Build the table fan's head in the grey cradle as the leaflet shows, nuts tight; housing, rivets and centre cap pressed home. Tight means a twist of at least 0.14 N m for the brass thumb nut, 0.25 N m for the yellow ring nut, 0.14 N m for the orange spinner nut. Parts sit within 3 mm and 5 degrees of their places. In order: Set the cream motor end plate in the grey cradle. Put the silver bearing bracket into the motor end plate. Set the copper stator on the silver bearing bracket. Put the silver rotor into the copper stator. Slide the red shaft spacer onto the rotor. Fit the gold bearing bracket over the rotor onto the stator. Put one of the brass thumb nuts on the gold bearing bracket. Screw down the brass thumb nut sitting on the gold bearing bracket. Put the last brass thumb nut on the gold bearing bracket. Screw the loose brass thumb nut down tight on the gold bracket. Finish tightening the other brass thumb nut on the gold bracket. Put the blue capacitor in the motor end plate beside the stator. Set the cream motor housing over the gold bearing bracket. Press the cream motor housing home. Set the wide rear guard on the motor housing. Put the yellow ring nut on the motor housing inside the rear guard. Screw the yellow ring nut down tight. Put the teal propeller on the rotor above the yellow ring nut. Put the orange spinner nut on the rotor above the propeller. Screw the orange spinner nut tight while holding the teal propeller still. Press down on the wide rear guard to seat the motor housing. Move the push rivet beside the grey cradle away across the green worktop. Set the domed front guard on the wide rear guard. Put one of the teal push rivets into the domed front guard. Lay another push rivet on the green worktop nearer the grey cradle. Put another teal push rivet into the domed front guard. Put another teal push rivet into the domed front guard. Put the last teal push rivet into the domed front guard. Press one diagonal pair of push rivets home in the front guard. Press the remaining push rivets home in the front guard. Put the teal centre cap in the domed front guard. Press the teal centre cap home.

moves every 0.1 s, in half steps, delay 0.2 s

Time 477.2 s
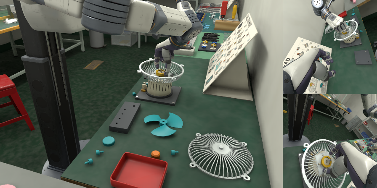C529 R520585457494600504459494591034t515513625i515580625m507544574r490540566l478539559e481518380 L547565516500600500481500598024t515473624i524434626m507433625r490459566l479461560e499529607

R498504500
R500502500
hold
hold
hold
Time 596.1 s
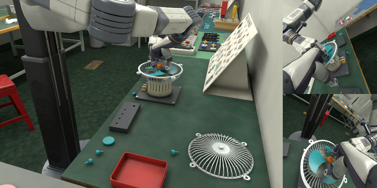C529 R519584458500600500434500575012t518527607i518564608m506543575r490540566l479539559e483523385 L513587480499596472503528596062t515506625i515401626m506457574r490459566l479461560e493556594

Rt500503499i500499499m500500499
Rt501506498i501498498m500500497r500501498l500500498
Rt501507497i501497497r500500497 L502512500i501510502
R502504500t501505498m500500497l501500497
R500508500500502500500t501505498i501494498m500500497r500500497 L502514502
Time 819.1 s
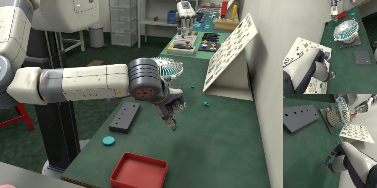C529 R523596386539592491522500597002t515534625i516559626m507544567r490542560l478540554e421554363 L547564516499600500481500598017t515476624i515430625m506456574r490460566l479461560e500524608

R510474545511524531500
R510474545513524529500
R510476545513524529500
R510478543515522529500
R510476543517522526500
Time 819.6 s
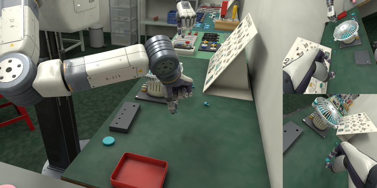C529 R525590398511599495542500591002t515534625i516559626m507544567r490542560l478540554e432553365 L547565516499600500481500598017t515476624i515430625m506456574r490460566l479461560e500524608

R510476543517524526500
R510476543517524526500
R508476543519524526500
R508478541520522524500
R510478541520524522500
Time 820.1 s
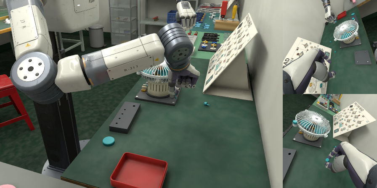C529 R527584409487599509560500580002t515534625i516559626m507544567r490542560l478540554e442554368 L547564516499600500481500598017t515476624i515430625m506456574r490460566l479461560e500524608

R508478541522524522500
R506478542524524522500
R508480541524522522500
R508482541524522520500
R506484542524524518500
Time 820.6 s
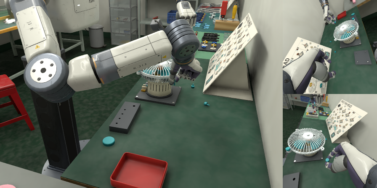C529 R528578421472590532575500566002t515534625i516559626m507544567r490542560l478540554e447556372 L547565516499600500481500598017t515476624i515430625m506456574r490460566l479461560e500524608

R506488540526524518500
R506496538526522516500
R503504534523520514500
R503506526517514508500
R502506516511508505500
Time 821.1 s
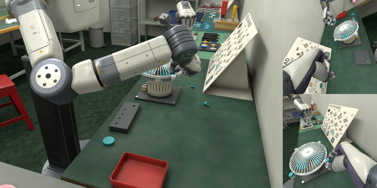C529 R529575432467576556587500550002t515534625i516559626m507544567r490542560l478540554e448560376 L547564516499600500481500598017t515476624i515430625m506456574r490460566l479461560e500524608

R501504506504504502500
hold
hold
R500500500
hold
R500502500
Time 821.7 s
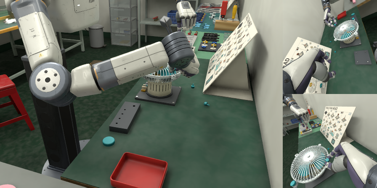C529 R530575435468571563589500545002t515534625i516559626m507544567r490542560l478540554e446563378 L547565516499600500481500598017t515476624i515430625m506456574r490460566l479461560e500524608

R502504498498500498500
hold
R500502498498500498500
R500504500
R500506500
R500508500
R500510500
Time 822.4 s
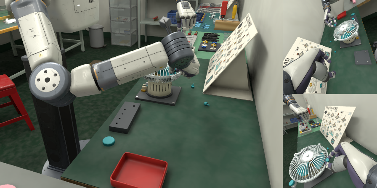C529 R530576435469572562589500545002t515534625i516559626m507544567r490542560l478540554e446563378 L547565516499600500481500598017t515476624i515430625m506456574r490460566l479461560e500524608

R500512500
R500512500
R500510500
R500510500
hold
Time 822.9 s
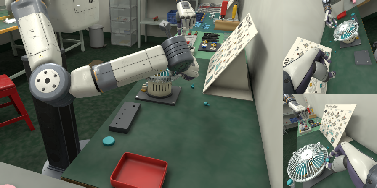C529 R530579435469572562589500545002t515534625i516559626m507544567r490542560l478540554e445564379 L547565516499600500481500598017t515476624i515430625m506456574r490460566l479461560e500524608

R500504500
hold
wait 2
Rt501504499i500496499m500500501l501500501
Rt501502500i500498500l500500501
Rt500499500i500501500m500500499l500500499
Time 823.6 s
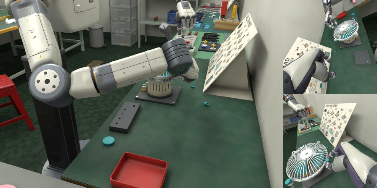C529 R530580435469572562589500545002t516534625i516559626m507544567r490542560l478540554e445564379 L547564516499600500481500598017t515476624i515430625m506456574r490460566l479461560e500524608

Rt500497500i500503500m500500499l500500499
Rt500495500i500505500
hold
Rm500500502r500500502l500500502
Ri499501500m500500505l500499504
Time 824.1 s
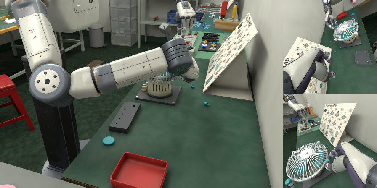C529 R530580435469572562589500545008t516530625i516563626m507544567r490542560l478540554e445564379 L547565516499600500481500598017t515476624i515430625m506456574r490460566l479461560e500524608

Ri499500499
Rt499500499m499500505r500500502l501499504
Rm499500502r500500502l501500502
R500496500m500500502r500500502l501500502
R500492500
R502478498r500499501
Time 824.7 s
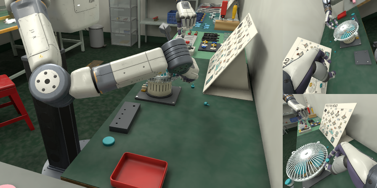C529 R530580435469572562589500545010t515529624i515564625m506544573r490542563l479539559e445564379 L547565516499600500481500598017t515476624i515430625m506456574r490460566l479461560e500524608

R501464494m500500501r500499501
R503460494
R503466494r500499501
R502478496
hold
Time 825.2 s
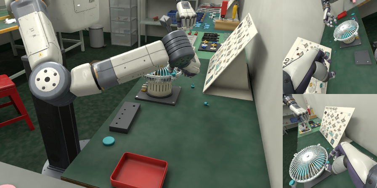C529 R530574434469572562589500545010t515529624i515564625m507543574r490541565l479539560e446562378 L547565516499600500481500598017t515476624i515430625m506456574r490460566l479461560e500524608

hold
hold
R493498493496498498500 L501504488500504496500t500499500i500502500
R486496481489496495500 L503508474501510492500t501494499i501506499m500500498r500500498l500500498
R474492462479492490500 L505514451503518488500t500498500i500502500m499500500r500500499l500501500
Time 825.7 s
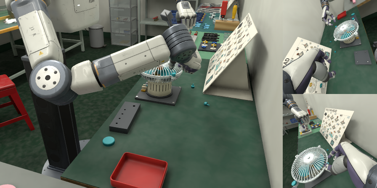C529 R530571433469572562589500545010t515529624i515564625m507543574r490540566l479539560e447561377 L547565516499600500481500598017t515476624i515430625m506456574r490460566l479461560e500524608

R465488447472490485500 L507518431502524482500t501494499i501506499m500500499r500500499l500500499
R457484436468488483500e459464452 L510524419500528478500t499500500i500501500m500500501r500500501l500500501
R453486434468488481500 L510526415500530476500t500501500i500499500
R451486434468486481500 L510526415499532474500i499497501
R452486436468486479500 L510524417497532474500t500502501
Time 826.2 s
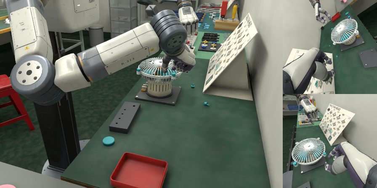C529 R522569421474587542586500552010t515529624i515564625m507543574r490540566l479539560e441556370 L549569501514599500500500600010t515471624i516436625m506456573r490460565l479461559e507532598

R451484434468488479500 L510526417496532476500
R451486434470488479500 L510526417494530477500
R454488436470486479500 L510526417493530475500
R456488442472488479500 L510526417491532475500
R467492455478490484500 L512526416490532477500
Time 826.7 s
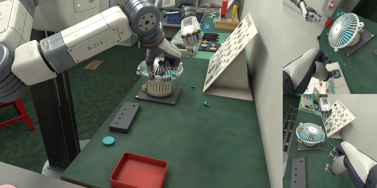C529 R511566403489598514579500561010t515529624i515564625m507543574r490540566l479539560e426547359 L553576479533594491527500596014t515474625i515433626m506456574r490460566l479461560e516542582

R477494470487494489500 L512526418488530479500
R490498485 L512528418488530479500
L512528418488532479500
R500500500500500500500 L514528418486532479500
R500500500 L514528420484530479500
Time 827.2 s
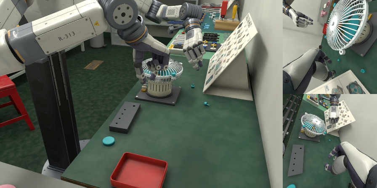C529 R505564394500600500575500566010t515529624i515564625m507543574r490540566l479539560e414539355 L556582457546584472553500585014t515474625i515433626m506456574r490460566l479461560e520549566

L511534427484528483500
L510542437486524485500
L508552457491518489500
L504558478495510494500
L501548494
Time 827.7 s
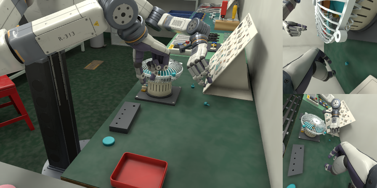C529 R505564394500600500575500566010t515529624i515564625m507543574r490540566l479539560e413539355 L560591437548572450572500569014t515474625i515433626m506456574r490460566l479461560e520555550

L500532500
L500516500
hold
L500500500
hold
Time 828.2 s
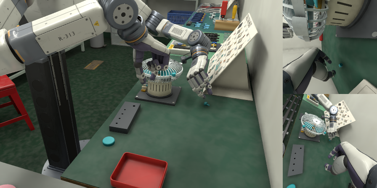C529 R505564394500600500575500566010t515529624i515564625m507543574r490540566l479539560e413539355 L560600436548571448574500567014t515474625i515433626m506456574r490460566l479461560e517559546

hold
L500510500
L500520500498500498500
L500532500e494508497
L500540500
L500536500
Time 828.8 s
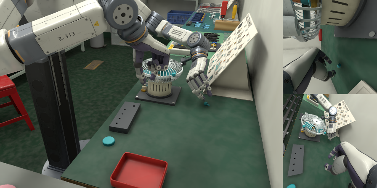C529 R505564394500600500575500566010t515529624i515564625m507543574r490540566l479539560e413539355 L560602436548570448574500567014t515474625i515433626m506456574r490460566l479461560e517560545

L500530500
L500514500
L500508500
hold
hold
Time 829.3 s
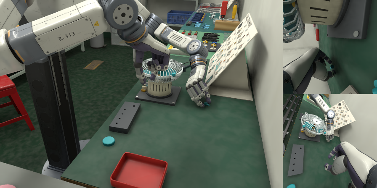C529 R505564394500600500575500566010t515529624i515564625m507543574r490540566l479539560e413539355 L560609436548570447574500567014t515474625i515433626m506456574r490460566l479461560e515562544

Lt500493500i500506500
hold
Li501507500
Lt500494499i501508499
Lt500495500i501508500
Li501508500
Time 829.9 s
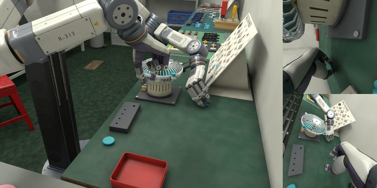C529 R505564394500600500575500566010t515529624i515564625m507543574r490540566l479539560e413539355 L560609436548570447574500567005t515467625i515437626m506456574r490460566l479461560e515562544

Lt501498499i501505498
Lt501493497i501509496m500500498r500499498l500500498
Lt502491496i502510495m500500497r500500497l501500497
Lt501490497i502511497
Lm500500497r500500497l501499497
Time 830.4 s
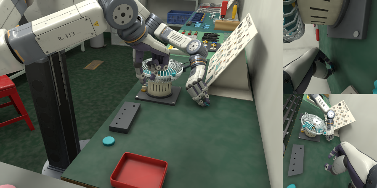C529 R505564394500600500575500566010t515529624i515564625m507543574r490540566l479539560e413539355 L560609436548570447574500567002t515466624i516441626m506456573r490460565l478461559e515562544

Lm500500497r500500497
Lm500500497l500500498
Lm500500497r500500497l500500498
hold
Lm500500497r500499497l500499498
L500500500
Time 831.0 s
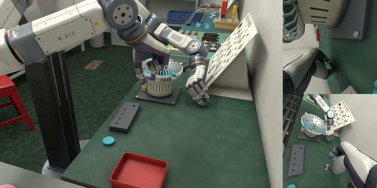C529 R505564394500600500575500566010t515529624i515564625m507543574r490540566l479539560e413539355 L560609436548570447574500567002t515465624i516442626m506456568r490460560l479460554e515562544

L500498500m500500497l500499498
L502486500m500500497r499499498
L502466500t501494498i501507497m500499498r499499499
L500444500500498502500t500495499i500505498m500500501r499499501l500500501
L496430502502496504500m500500503r500500502
L495432507509492509500r500500503l501501502
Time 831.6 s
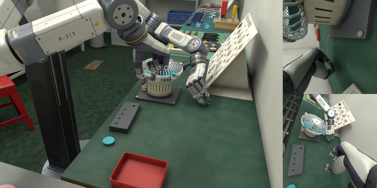C529 R505564394500600500575500566010t515529624i515564625m507543574r490540566l479539560e413539355 L560606436548570448574500568002t515466624i516442626m507456563r490458557l478459552e516561545

L491444511514484515500m500500503l501501502
L489462515518478518500
L490470517518476522500
L490474517518476524500
L488476519519474526500
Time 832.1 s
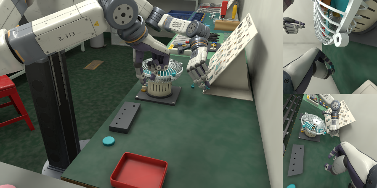C529 R505564394500600500575500566010t515529624i515564625m507543574r490540566l479539560e413539355 L558592438546578459566500575002t515466625i516441626m507456567r490458560l479460554e521554548

L488478519519474526500e516474498
L490478519517474526500e516474498
L492476517515476529500
L490478517513476529500
L490478519513474529500
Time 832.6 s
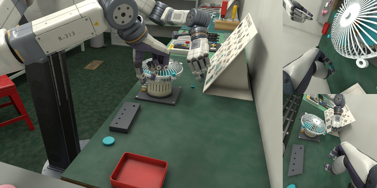C529 R505564394500600500575500566010t515529624i515564625m507543574r490540566l479539560e413539355 L555586444534592481548500588002t515466625i516441626m507456568r490458560l479460554e525548548

L490478521511474529500
L492478521509474529500
L492478519509476531500
L492480519507476531500
L492480521507474531500t501494499
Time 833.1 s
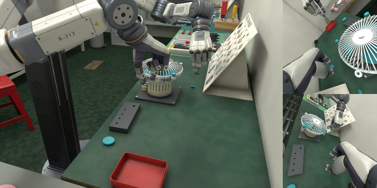C529 R505564394500600500575500566010t515529624i515564625m507543574r490540566l479539560e413539355 L552581450511599496527501596002t515466625i516441626m507456568r490458560l479460554e526545549

L490480523505474530500
L490480523503476530500
L492484523501476532500
L492488523499474532500
L492494525499474532500
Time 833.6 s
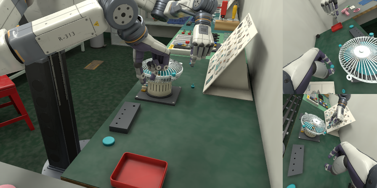C529 R505564394500600500575500566010t515529624i515564625m507543574r490540566l479539560e413539355 L548576455484599500505501600002t515466625i516441626m507456568r490458560l479460554e527544552

L490498525497476530500
L490502525497476530500
L490504525495476531500
L490504523493474531500
L490504525491474531500
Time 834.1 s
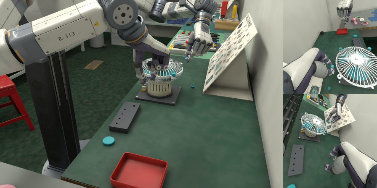C529 R505564394500600500575500566010t515529624i515564625m507543574r490540566l479539560e413539355 L545574461458591492482501598002t515466625i516441626m507456568r490458560l479460554e523547559

L490504525491476529500
L490506523491478527500
L492506519492482521500
L493508513493488515500
L497506506497492508500
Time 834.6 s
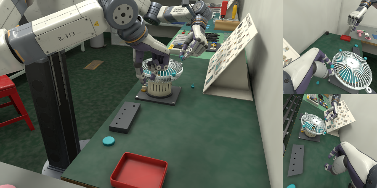C529 R505564394500600500575500566010t515529624i515564625m507543574r490540566l479539560e413539355 L542574466440576474461500592002t515466625i516441626m507456568r490458560l479460554e517552568

L498504502
hold
hold
L502502500
L504502500504500498500e508490501
L504504500506500497500
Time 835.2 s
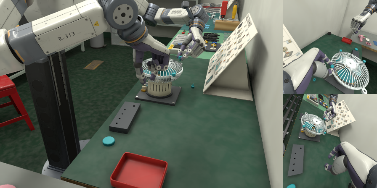C529 R505564394500600500575500566010t515529624i515564625m507543574r490540566l479539560e413539355 L541575468437571468455500589002t515466625i516441626m507456568r490458560l479460554e514554571

L502502500506500499500
L500504502
L500506500t501493498i501505499
L500508500
L500510500
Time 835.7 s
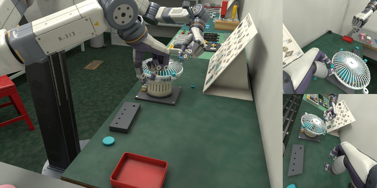C529 R505564394500600500575500566010t515529624i515564625m507543574r490540566l479539560e414539355 L541576468437572471455497589002t515466625i516441626m507456568r490458560l479460554e516552571

L500512500
L500512500
L500510500
L500510500
L500508500
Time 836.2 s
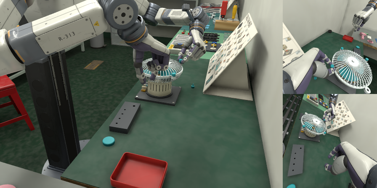C529 R505564394500600500575500566010t515529624i515564625m507543574r490540566l479539560e413539355 L541579468437572471455497589002t515465625i516440626m507456568r490458560l479460554e515553571

hold
hold
hold
Lt500497499i500503499
Lt501500500i500501500
Lt500502500i500498500
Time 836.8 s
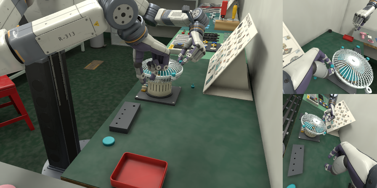C529 R505564394500600500575500566010t515529624i515564625m507543574r490540566l479539560e413539355 L541580468437572471455497589002t515465625i516440626m507456568r490458560l479460554e515554571

Lt500504500i500496500
Lt499506500i499493499m500500502r500500502l500500501
Li499495499l500501502
Lt500502499i500498499m500500502r500500503l500501504
Li500501500m500500502l501501503
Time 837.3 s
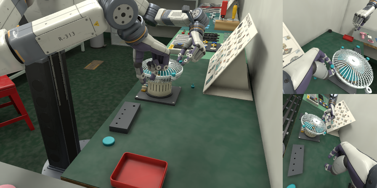C529 R505564394500600500575500566010t515529624i515564625m507543574r490540566l479539560e413539355 L541580468437572471455497589009t515470625i515436626m507456569r490459561l479460555e515554571

L500498500t500499500m500500502r500500502
L500494500m500500502r500500502l500500502
L500482500m499500502
L502468502m499500502r500501501l500500501
L506462503r500501501
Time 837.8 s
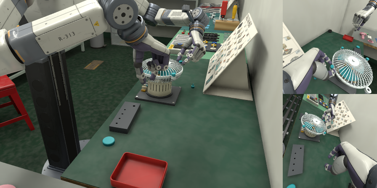C529 R505564394500600500575500566010t515529624i515564625m507543574r490540566l479539560e413539355 L541579468437572471455497589010t515471625i515435626m507456572r490459564l479461559e515553571

L506464503m500500502
L504472502
hold
hold
hold
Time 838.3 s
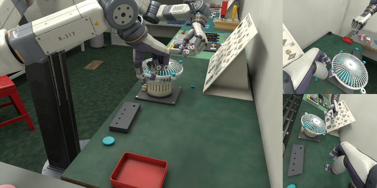C529 R505564394500600500575500566010t515529624i515564625m507543574r490540566l479539560e413539355 L542571469437572471455497589010t515471625i515435626m506456574r490460566l479461560e517550571

L508504501502496496500t500498500i500502500
L517510504501492494500t501494498i501506498m500500499r500500499l500500499
L529522509503486490500t500499500i500502500m500501500r500500501l501500500
L537538510507480485500t500499500i500501500
L539560510507478485500m500500501r500500501l500500501
L537576508507480485500
